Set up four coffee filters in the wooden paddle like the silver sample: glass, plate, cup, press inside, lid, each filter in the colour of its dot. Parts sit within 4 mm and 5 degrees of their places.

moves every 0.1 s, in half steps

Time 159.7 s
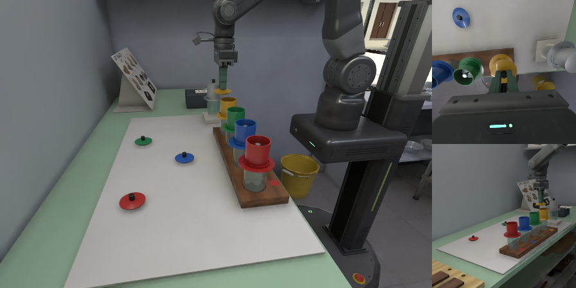C528 R507554456500600500483499599012e575435447

R542508488
R522514493
R507512498
R502504499
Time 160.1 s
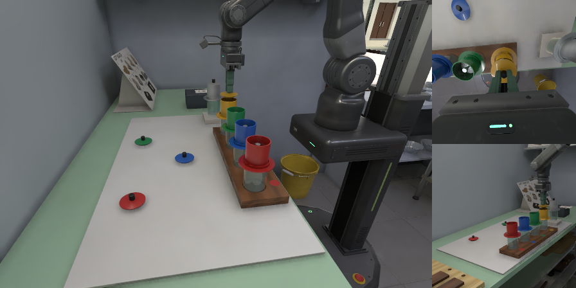C528 R511557455500600500483500599012e578434447

hold
hold
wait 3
R500500502
hold
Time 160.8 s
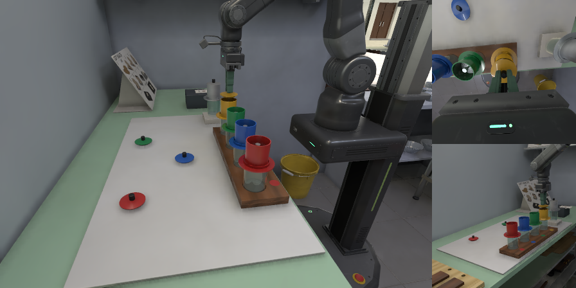C528 R511557455500600500483500599012e578434447

hold
hold
R502508499
R504518499
R502520500
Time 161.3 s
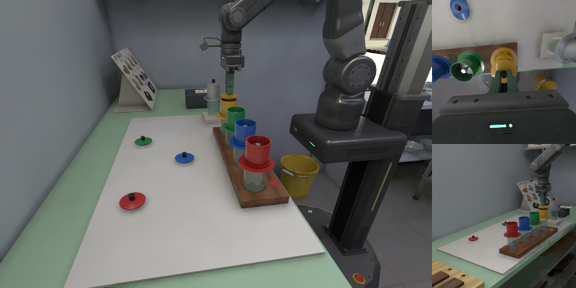C528 R511559455500600500483500599012e577435446

R502516500
R502510500
R502506500500500500522
hold
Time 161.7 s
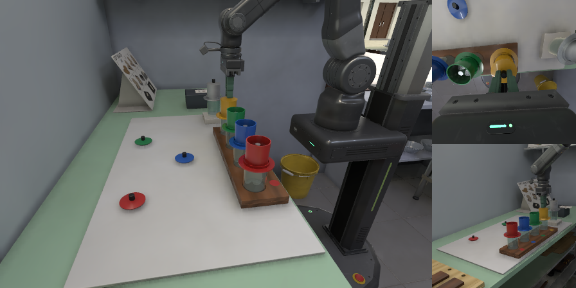C528 R511561455500600500483500599012e575435446

hold
hold
hold
hold
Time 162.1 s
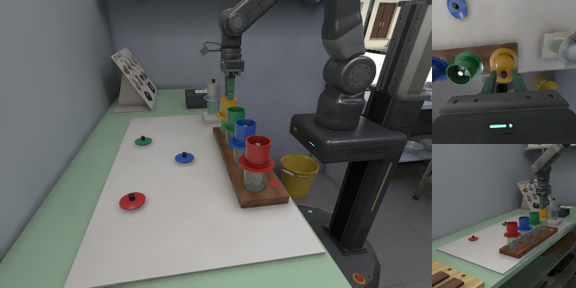C528 R511561455500600500483500599034e575436446

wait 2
R500476498
R494456499
R464468495
R428494490
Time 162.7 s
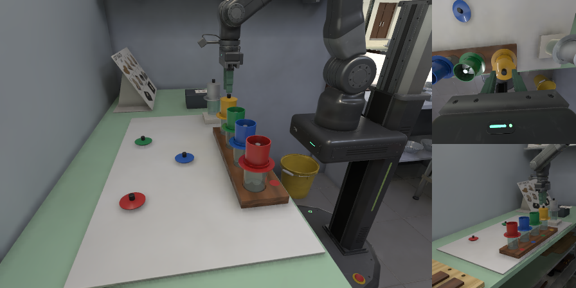C528 R508555455500600500483500599034e577435446

R409520486
R407534485
R406538487
R406538487
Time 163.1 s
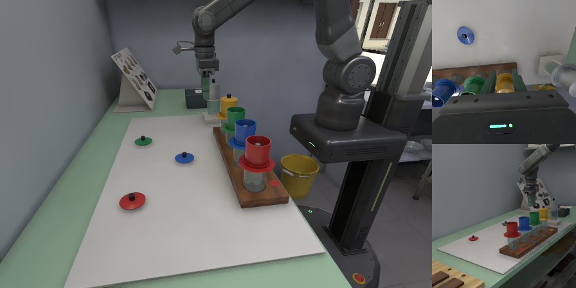C528 R488561452501600500483500599034e558443444

R408540488
R409540486
R409540486
R409538486500498502500
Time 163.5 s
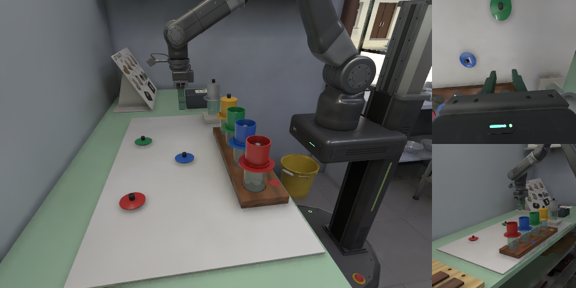C528 R468570449501600500483500599034e540455442

R408538488
R408540488
R410540488
R417540488
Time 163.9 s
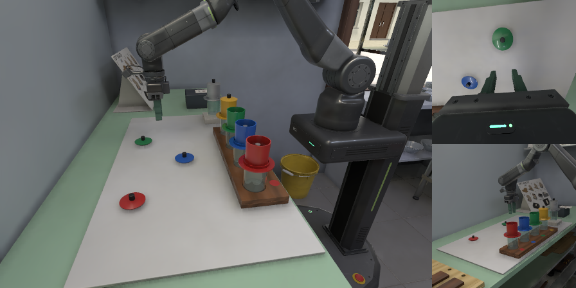C528 R448579446501600500482500598034e525470440

R431536489
R447532491
R464526495
R480520497
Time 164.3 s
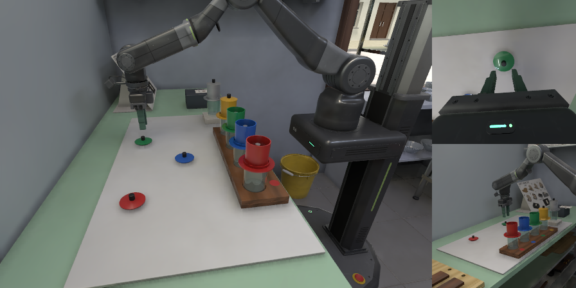C528 R435587444501600500482500598034e516483438

hold
R500500500
hold
hold
hold
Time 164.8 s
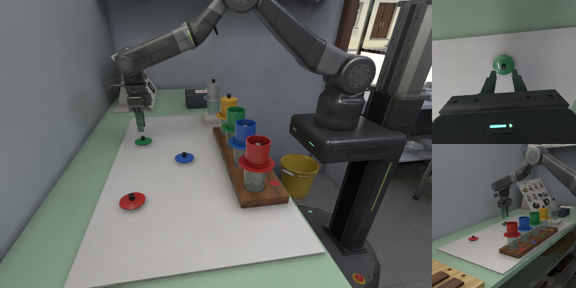C528 R434588444500600500482500598034e515484438

R500514498
R500528498
R500538498
R502536500
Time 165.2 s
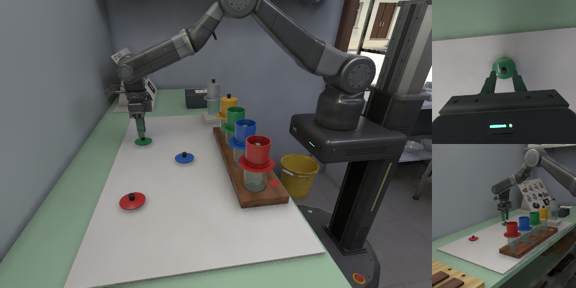C528 R434594444500600500482500598034e514487438

R502530500
R502520500
R502510500
hold
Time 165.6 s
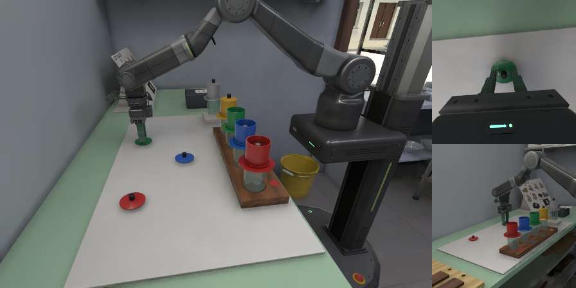C528 R434598444500600500482500598034e512490438

hold
R502498499500500500474
hold
hold
hold
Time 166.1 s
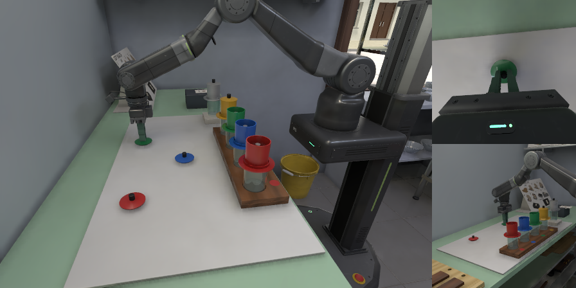C528 R434598444500600500482500598013e512490438

hold
hold
R502498500500500502495
R502498500500500502504
hold
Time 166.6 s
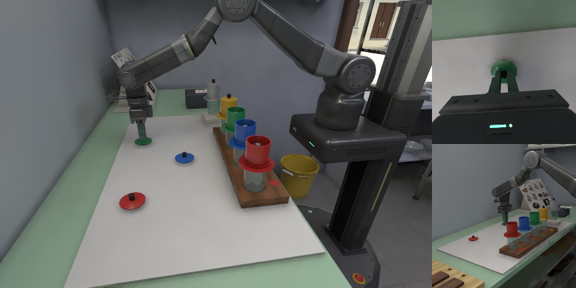C528 R434598444500600500482500598012e512490438

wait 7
R502470500500500500490
R509442498
R532424494
R558422490
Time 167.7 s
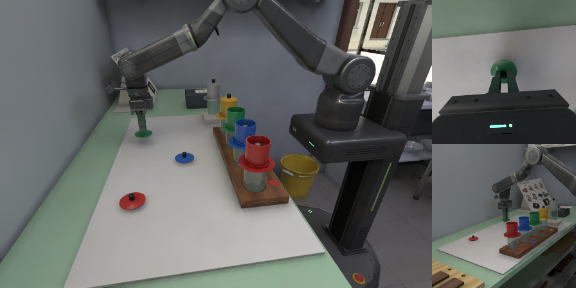C528 R437589443499600500482500598012e517482438

R580428485
R593442482
R600452479
R602456480
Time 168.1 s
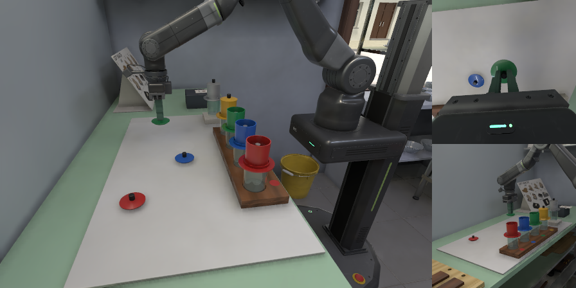C528 R455575439499600500482500598012e532463437

R604456480
R604456480
R604458480
R603458482
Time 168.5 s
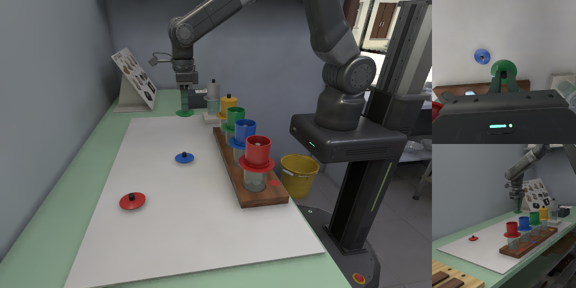C528 R477566435499600500482500598012e549449436

R604458480500500498500
R602458480
R602460480
R599464481
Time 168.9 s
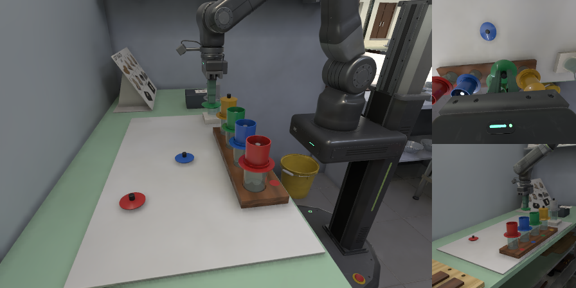C528 R499558431499600500482499598012e569438437

R591474483
R576488486
R548504491
R524514496
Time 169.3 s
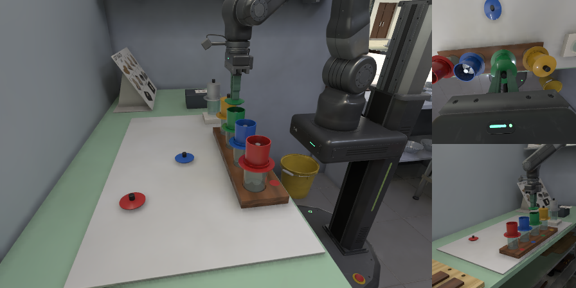C528 R515555428500600500482499598012e583434439

R509512498
hold
hold
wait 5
R501500502
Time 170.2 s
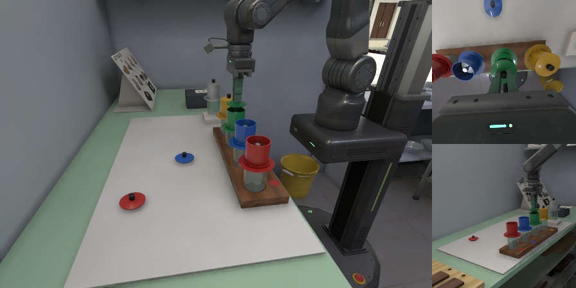C528 R516557428500600500482500598012e582434439

hold
R500500500
hold
R502500500
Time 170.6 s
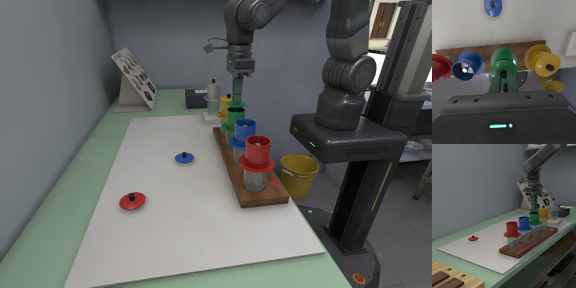C528 R516557428500600500482500598012e582434439

R502508500
R500516502
R500518500
R500516500
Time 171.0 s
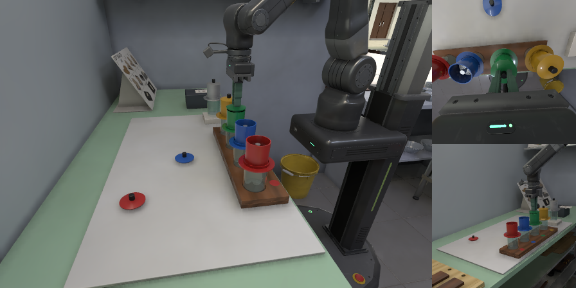C528 R516560428500600500482500598012e580435438

R502512500
R502506500500500500522
R502502500
hold
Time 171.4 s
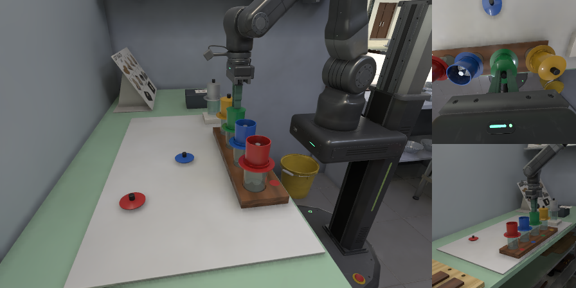C528 R516561428500600500482500598012e579435437

hold
hold
hold
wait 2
R500474502
